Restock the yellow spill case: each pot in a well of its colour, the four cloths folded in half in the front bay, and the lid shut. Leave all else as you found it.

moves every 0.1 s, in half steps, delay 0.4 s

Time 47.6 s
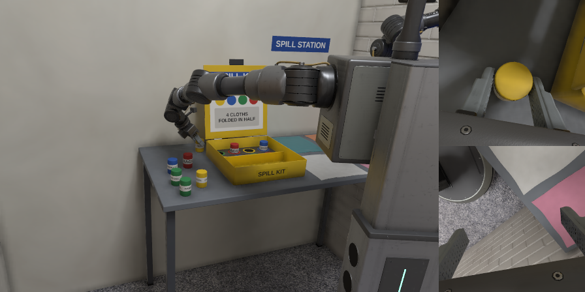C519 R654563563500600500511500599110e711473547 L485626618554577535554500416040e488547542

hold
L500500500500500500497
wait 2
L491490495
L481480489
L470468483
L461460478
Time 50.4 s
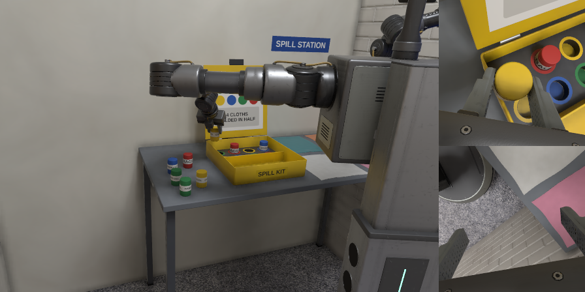C519 R654563562501600500511500599110e711473547 L504602591516576562597500475039e465535491

L589500549500484500500e559480624
L581502546500484500500e567484616
L567510539500486500500e565488598
L550524527501488498500e551502572
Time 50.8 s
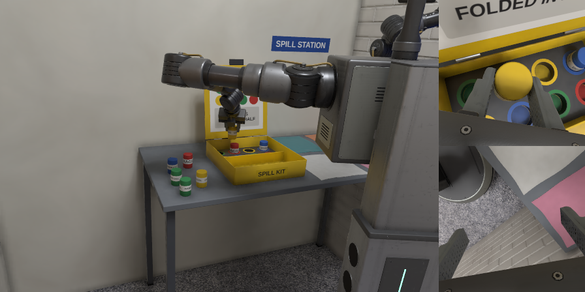C519 R654563563501600500511500599110e711473547 L523602601508577564599500488039e471531514

L529536515
L513546505500498500500
L504550501
L500550500
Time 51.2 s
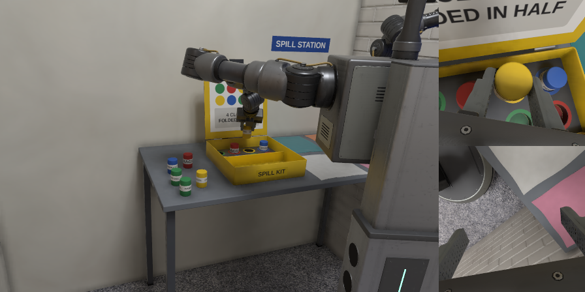C519 R654564563500600500511500599110e711473547 L539604610501576564600500498039e484528538

L500542500
L500532500
L500518500
hold
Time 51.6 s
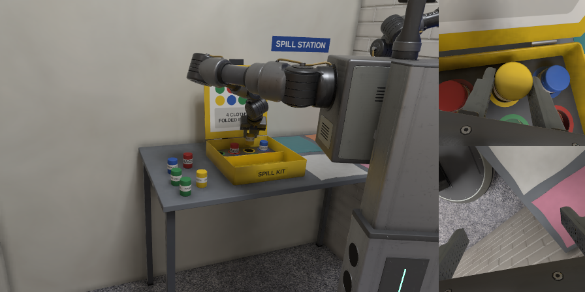C519 R654563563501600500511500599110e711473547 L542614611500576565600500501039e489532544

hold
hold
hold
hold
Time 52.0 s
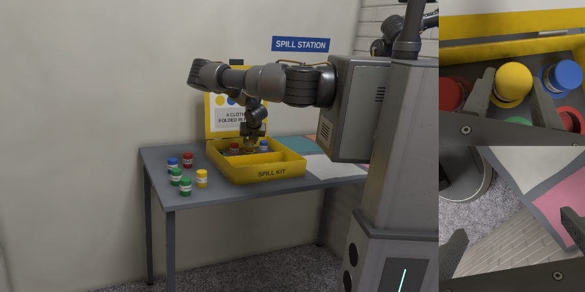C519 R654563563500600500511500599110e711473547 L542620611500576565600500500039e489537544

L501504498
L501510498
L500516500
L500518500
L500518500
L500516500
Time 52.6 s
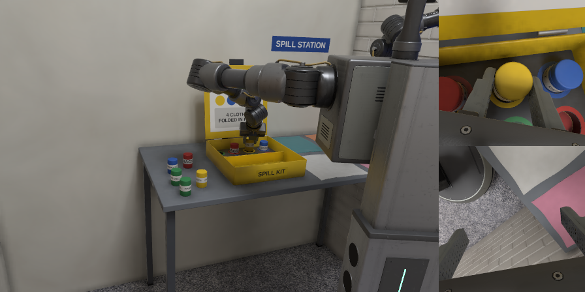C519 R654563563500600500511500599110e711473547 L542620611500576565600500500039e489538544

hold
hold
hold
hold
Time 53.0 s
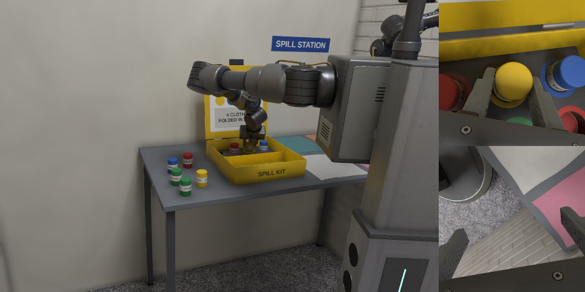C519 R654563563500600500511500599110e711473547 L542624611500576565600500500039e489540544

L500500500500500500515
hold
hold
hold
hold
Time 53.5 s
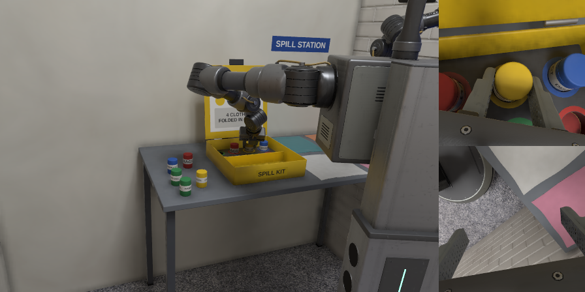C519 R654563563500600500511500599110e711473547 L542625611500576565600500500039e489541544

hold
L501488496e503484503
L502472494e499476502
L505454493
L504442489
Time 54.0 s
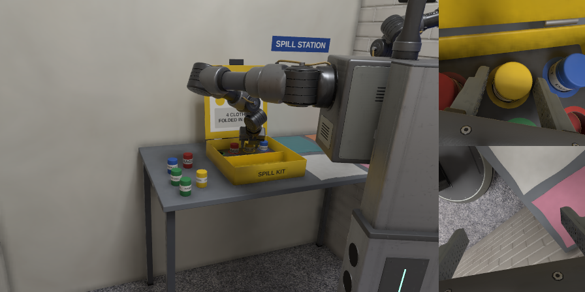C519 R654563563500600500511500599110e711473547 L542625611500576565600500500054e489541544

L498430482
L489426471498498499500
L469442450494496500500
L450464433489494500500e465466451
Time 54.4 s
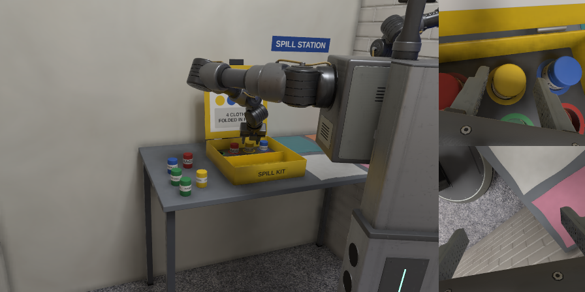C519 R654563563500600500511500599110e711473547 L543618610500576565600500500054e489537544

L439486423488492498500e455480435
L434498419488492498500
L432502418488492498500
L431502420487492500500
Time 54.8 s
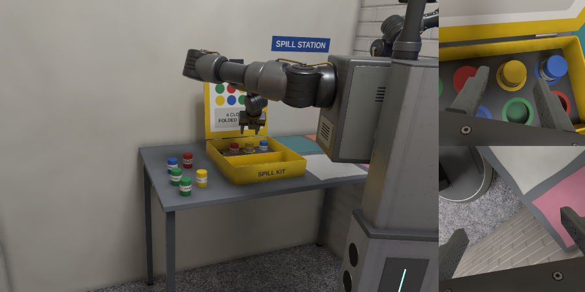C519 R654563563500600500511500599110e711473547 L539605602499578563600500502054e485529539

L433502420487494500500
L433502420488494498500
L434502419488492498500
L433502420488492498500
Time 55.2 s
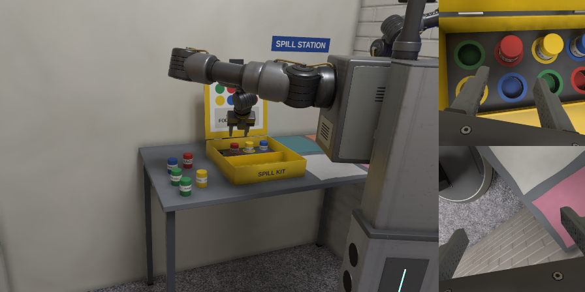C519 R654563563500600500511500599110e711473547 L524604585497583556600499508054e475527523

L433502420487494500500
L435502421487494500500
L436502419488492498500
L436502419488492498500
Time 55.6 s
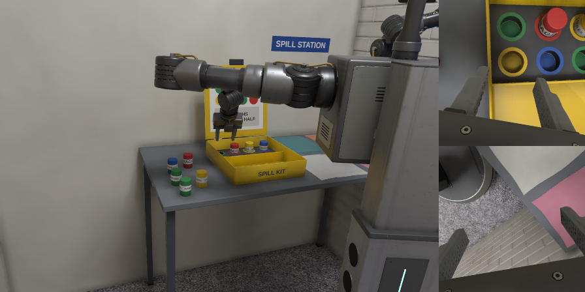C519 R654563563500600500511500599110e711473547 L510604569495587548599498513054e467531502

L433502420488492498500e509514403
L433502420487492500500e512496409
L434502419487492500500e515474412
L435500421487494500500e518462421
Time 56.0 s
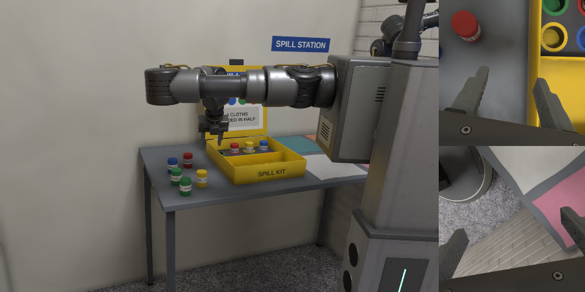C519 R654563563500600500511500599110e711473547 L496605552494591541598498518054e464537479

Re500498500 L437504426488494498500e520456433
L442512437490492498500e518454451
L453528453492494499500e511464474
L467538473496496501500
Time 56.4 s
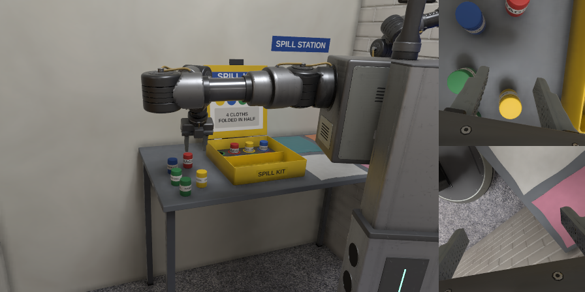C519 R654563563500600500511500599110e711473547 L482605535493594532597499523054e467538459

L479548493
L488552504
L494554511
L496552511
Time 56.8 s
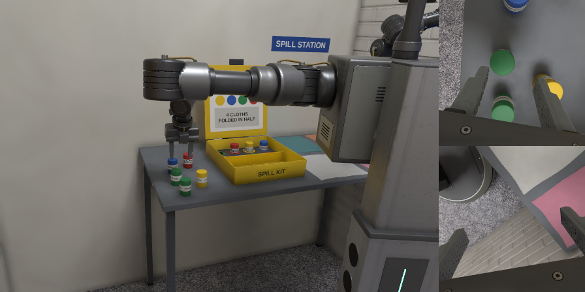C519 R654563562500600500511500599110e711473547 L471609524493596525596500527054e470529448

L498542512
L497532509
L501516504
hold
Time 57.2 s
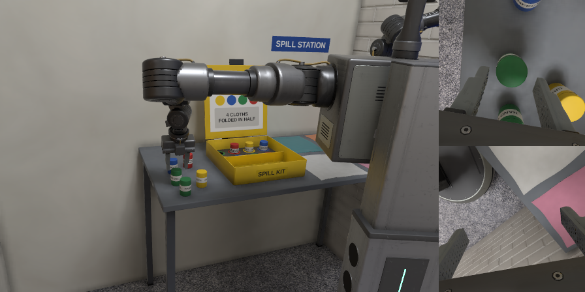C519 R654563563500600500511500599110e711473547 L468620525493597525596500527054e469530450

hold
hold
L500500500500500500497
hold
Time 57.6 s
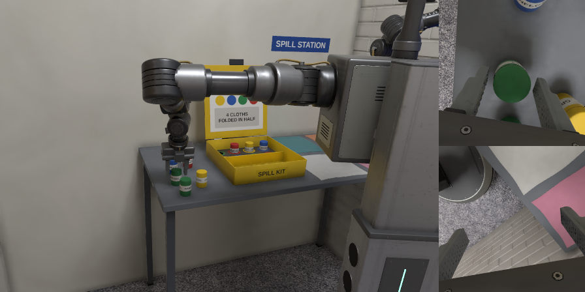C519 R654563563500600500511500599110e711473547 L468626526493597525596500528054e468531454

hold
L500500500500500500497
L500500500500500500497
L500500500500500500497
L500498500500500500497
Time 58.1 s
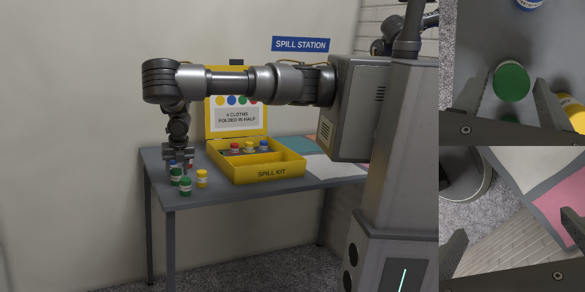C519 R654563563500600500511500599110e711473547 L468626526493597525596500528051e468531454

L500498500500500500497
L501500498500500500497
L500500500500500500497
L500500500500500500497
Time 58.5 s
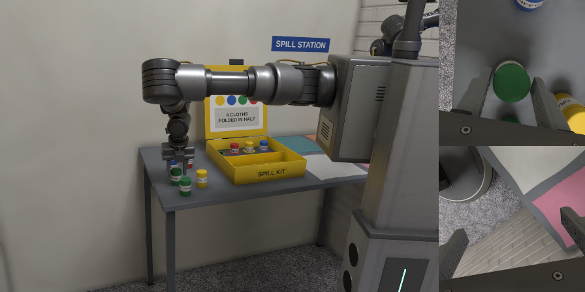C519 R654563563500600500511500599110e711473547 L468626526493597525596500528045e468531454

L500500500500500500497
L502500501500500500497
hold
L500500500500502500497
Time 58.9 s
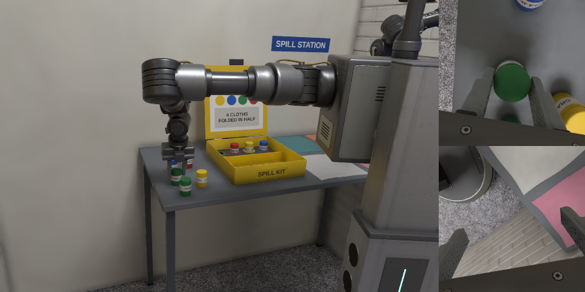C519 R654563563500600500511500599110e711473547 L468626526493597525596500528041e468531454

hold
L500500500500500500497
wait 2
L500486500
L500470500
L500452500e505496485
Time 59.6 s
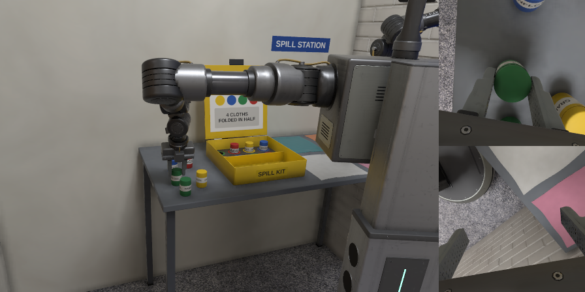C519 R654563563500600500511500599110e711473547 L468626526493597525596500527039e468531454

L503438499e506496483
L503426503e505492487
L505422510
L514434531498502499500e492476527
